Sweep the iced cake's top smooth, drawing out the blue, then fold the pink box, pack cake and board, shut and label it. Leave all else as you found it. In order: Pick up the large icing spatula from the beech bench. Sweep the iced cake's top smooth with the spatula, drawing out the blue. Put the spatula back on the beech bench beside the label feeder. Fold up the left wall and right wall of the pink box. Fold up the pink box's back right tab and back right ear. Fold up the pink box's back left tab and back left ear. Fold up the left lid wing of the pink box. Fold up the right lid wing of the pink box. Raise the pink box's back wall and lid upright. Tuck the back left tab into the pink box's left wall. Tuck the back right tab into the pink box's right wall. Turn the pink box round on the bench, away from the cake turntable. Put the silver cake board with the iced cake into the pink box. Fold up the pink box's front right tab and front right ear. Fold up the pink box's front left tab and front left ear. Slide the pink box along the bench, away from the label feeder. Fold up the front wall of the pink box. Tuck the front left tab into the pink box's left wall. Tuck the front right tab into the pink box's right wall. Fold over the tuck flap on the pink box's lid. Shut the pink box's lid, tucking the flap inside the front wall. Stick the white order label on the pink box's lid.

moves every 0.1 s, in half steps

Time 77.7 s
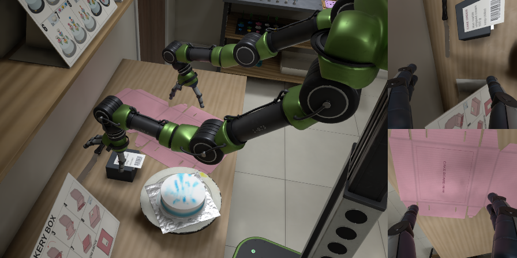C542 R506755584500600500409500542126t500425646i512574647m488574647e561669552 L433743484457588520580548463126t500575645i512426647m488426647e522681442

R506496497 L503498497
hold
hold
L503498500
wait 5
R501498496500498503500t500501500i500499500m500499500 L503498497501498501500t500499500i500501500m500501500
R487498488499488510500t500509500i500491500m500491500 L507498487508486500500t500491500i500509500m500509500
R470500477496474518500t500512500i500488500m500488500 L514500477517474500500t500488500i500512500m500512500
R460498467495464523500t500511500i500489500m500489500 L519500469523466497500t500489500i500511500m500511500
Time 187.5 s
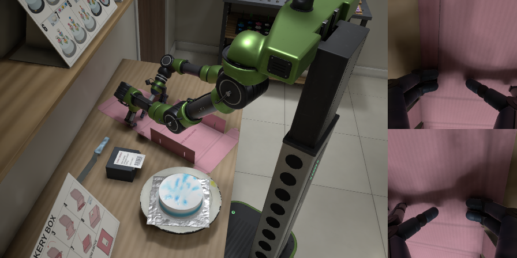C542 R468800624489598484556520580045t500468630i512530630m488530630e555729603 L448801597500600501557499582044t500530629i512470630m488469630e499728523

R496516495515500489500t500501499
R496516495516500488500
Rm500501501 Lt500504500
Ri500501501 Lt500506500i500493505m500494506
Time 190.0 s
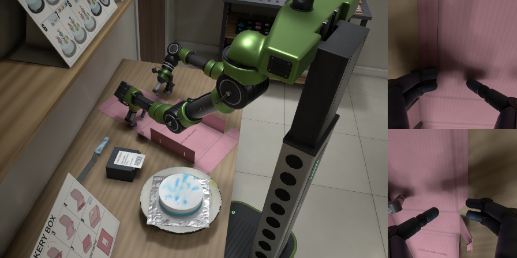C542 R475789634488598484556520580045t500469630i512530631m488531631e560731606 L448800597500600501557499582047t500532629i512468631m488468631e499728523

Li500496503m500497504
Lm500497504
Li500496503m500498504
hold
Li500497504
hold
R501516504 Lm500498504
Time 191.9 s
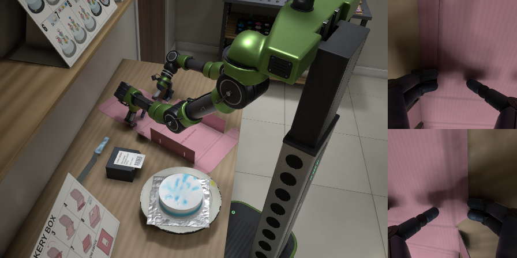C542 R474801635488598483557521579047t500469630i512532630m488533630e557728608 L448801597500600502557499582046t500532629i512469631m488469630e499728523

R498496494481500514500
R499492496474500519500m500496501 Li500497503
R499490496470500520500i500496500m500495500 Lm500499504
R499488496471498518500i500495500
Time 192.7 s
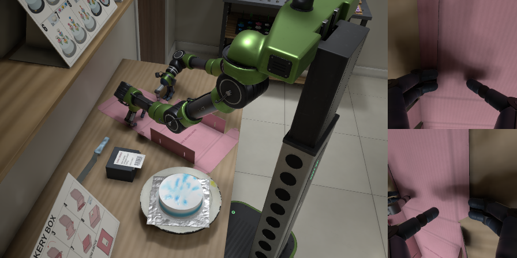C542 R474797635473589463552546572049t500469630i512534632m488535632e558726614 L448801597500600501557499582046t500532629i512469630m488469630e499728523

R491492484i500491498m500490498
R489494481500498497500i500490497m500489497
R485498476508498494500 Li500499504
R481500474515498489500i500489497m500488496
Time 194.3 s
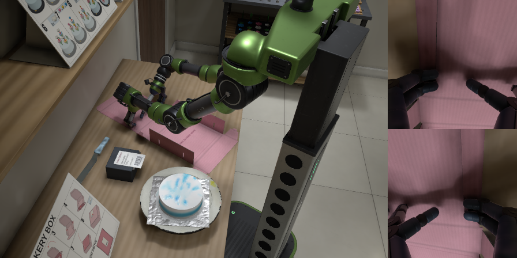C542 R466800624488598484557520580040t500469630i512526630m488526630e554729603 L447801596500600502557499582045t500531629i512469630m488469630e498728523

R499520496513500491500i500509502m500507502
R499522496513500488500m500508502
R500522497510500490500i500509503m500508502
Rm500508503 Lt500505501
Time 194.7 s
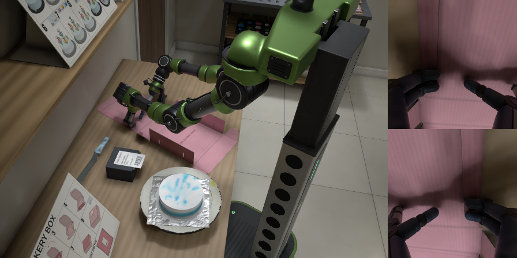C542 R466800624491599489558514581044t500468629i512530630m488529630e553728602 L447801596500600501557499582039t500527629i512472629m488471629e498728523

R502520496 Li500498504m500499505
Ri500507503m500507503 Lt500507500i500497504m500498505
Lt500507500i500497505
Ri500507503m500508503 Li500496505m500497506
Ri500507503 Lt500508500
L514518505t500508499i500495505m500496506
Ri500507503 L512508503511504492500t500509499i500495505
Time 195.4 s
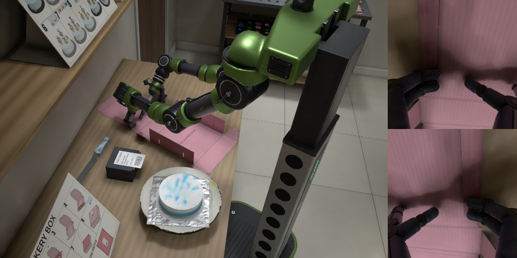C542 R466800624491599489557514581046t500468629i512531630m488531630e553728602 L447801596500600501556499583041t500529630i512471630m488471629e498727523

Rm500506503 L510494503519504486500i500494505
Ri500506503 L507482503528504480500t500509499i500494505m500495506
Ri500505503m500505503 L504470502529502479500
L502452499523500484500t500508500i500495503
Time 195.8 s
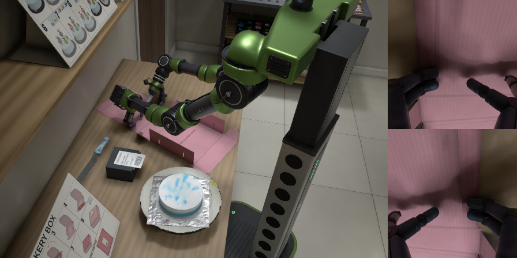C542 R466800625492599489558514580046t500469630i512532630m488532630e553728602 L447798596508599512558486580050t500535629i512467634m488468634e497729521

Rm500504504 L500438493t500504500i500500499m500498501
Ri500503504 L532438497510500500500t500497501i500503497m500500499
R505516494m500502504 L577448504510500507500t500495500i500504496m500502496
R506498495489498505500i500502504 L612462498514500512500m500503495
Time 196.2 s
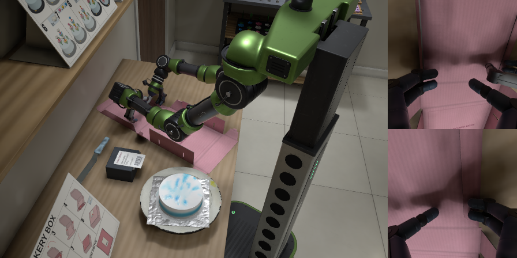C542 R466800625494600492558510581047t500469630i512533630m488533630e553728601 L452789596509598519557479579050t500535629i512469632m488467634e502734516

R508474497481498511500m500501504 L629472483515500514500
R511450502479500512500i500501503 L629482463515500514500
R515430511489500508500t500503500i500498500m500498500 L628490445513500515500t500499500
R520436525502500499500t500505500i500488498m500488498 L626496431513502515500
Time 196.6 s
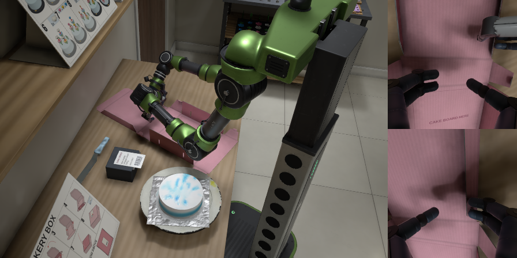C542 R467794625489598484557520580048t500469630i512535634m488534634e556730602 L472785592501596527559478578045t500532629i512470631m488470630e522746502

R523458538516500488500t500505500i500488497m500488497 L620500428515502514500
R524480547524500482500t500505500 L585500446
R524492550528500480500t500506499i500500498m500501498 L548502470506500505500
R517496537521500485500t500508497i500499498m500499498
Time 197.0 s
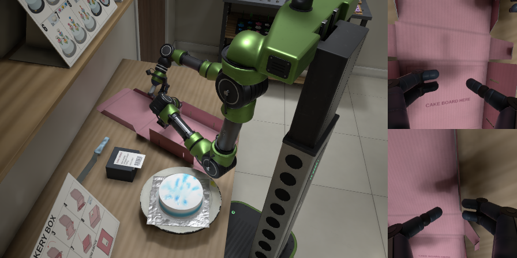C542 R471789632496600494558507581031t500475629i512524631m488523631e556730603 L487785583495594533561477576045t500532629i512470631m488470630e537751488

R509498523t500501500i500499500m500499500
L502500499
hold
hold
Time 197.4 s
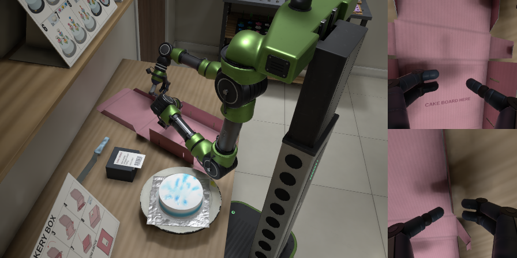C542 R472789635500600500558500581029t500477629i512523631m488523631e555729604 L488785583495594533561477576045t500532629i512470631m488470630e537751487

hold
hold
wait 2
R503498498 L502502499
R505498496 L500502500
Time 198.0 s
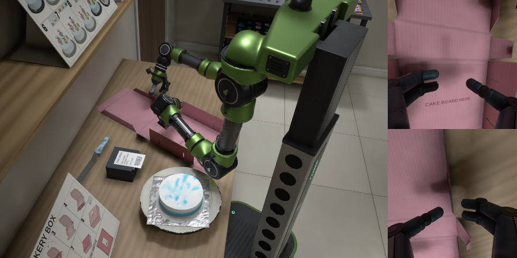C542 R472789635500600500558500581029t500477629i512523631m488523631e555729604 L488785583495594533561477576045t500532629i512470631m488470630e537751487

hold
hold
L500500497
hold
hold
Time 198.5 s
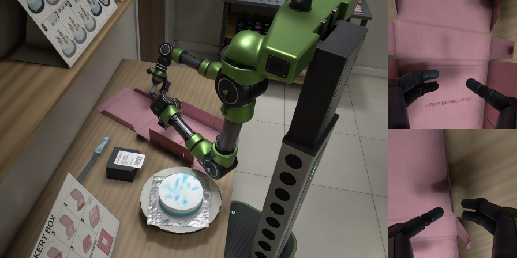C542 R472789635500600500558500581029t500477629i512523631m488523631e556729603 L488786583495594533561477576045t500532629i512470631m488470630e537751487

R500522497 L512516489
R498544494 L524532478
R496562491501498502500 L533546471
R494564492t500504500i500496500m500496500 L534548468
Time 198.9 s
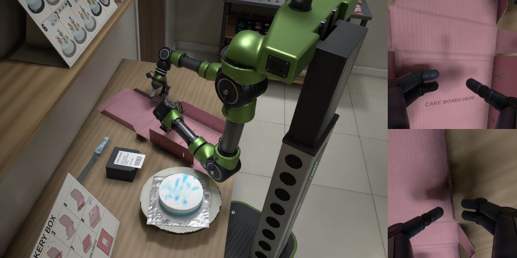C542 R472796634500600500558500582029t500477629i512523631m488523631e555729603 L491791580495594533561477576045t500532629i512470631m488470630e540751484

R497546492t500505500i500495500m500495500 L534550468
Rt500505500i500495500m500495500 L532548469
R498506494t500505500i500495500m500495500 L525544480
R498500494t500505500i500495500m500495500 L513538488
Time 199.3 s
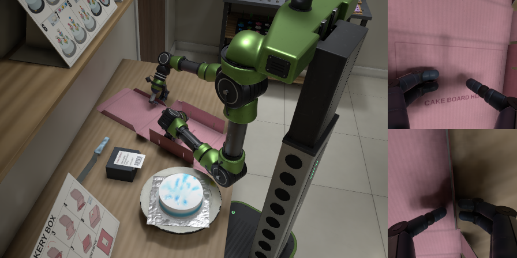C542 R471800634500600500557500582017t500483629i512517631m488517631e554728604 L496799575495594533561477576045t500532629i512470631m488470630e545751479

Rt500505500i500495500m500495500 L506526495
Rt500505500i500495500m500495500
R499500498t500505500i500499500m500499500 Lm500498503
Rt500505500i500501499 Lm500497504
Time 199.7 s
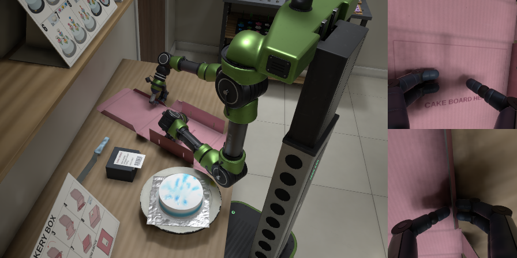C542 R471801633500600500557500582008t500488629i512513631m488513631e554728603 L495800575494594533561478576044t500532629i512470631m488472627e545751479

Rt500505500 Lm500497505
Rt500505500i500501500 Lm500496506
Rt500500499i500499500m500498499
R502498499t500503497i500496499m500495498 Lm500495507
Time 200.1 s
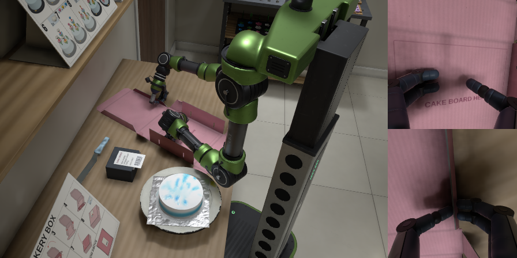C542 R470801633500600500557500582005t500492629i512515630m488514631e553728603 L495800575494594532561478576044t500532629i512470631m488472628e545751479

Rt500507494i500492497m500491496
R500492497504500505500t500511492i500489495m500488494 Lm500494507
R502482496508500511500
R504468492515500521500t500508495i500490495m500488494 Lm500494506
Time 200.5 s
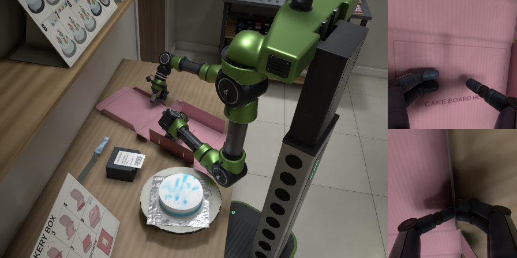C542 R471799634496600503558500582000t500497625i512512630m488512630e555730602 L496799575494595532561478576044t500532629i512470631m488471630e545751479

R508456487521500532500i500490495 Lm500494506
R511446485524500537500 Lm500493506
R516444481527500540500t500507496
R520444480529500540500
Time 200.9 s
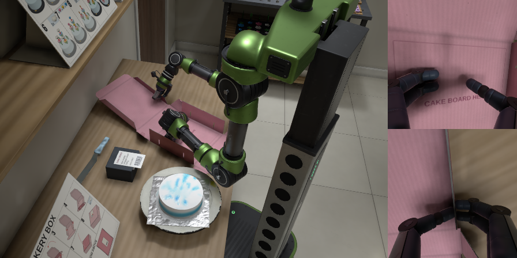C542 R472791632476595517558500582000t500497626i512511630m488511631e568740594 L496799575494595532561478576044t500532629i512470631m488470630e545751479

R524446478529500540500 Lm500493506
R528446474529500540500 Lm500493507
R532448472528500542500
R535452470528500542500 Lm500492507
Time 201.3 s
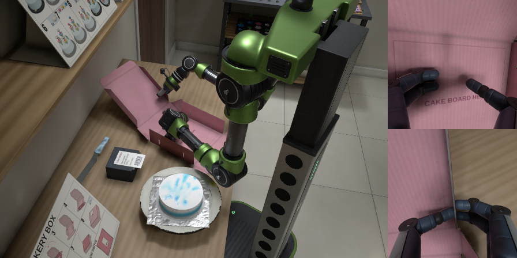C542 R476782630454583532558500582000t500497626i512511630m488511631e583747585 L496799575494595532561478576044t500532629i512470631m488470631e545751479

R537456469528500542500
R540460466529500541500 Lm500492506
R543464464529498541500
R543470461529498541500m500488493
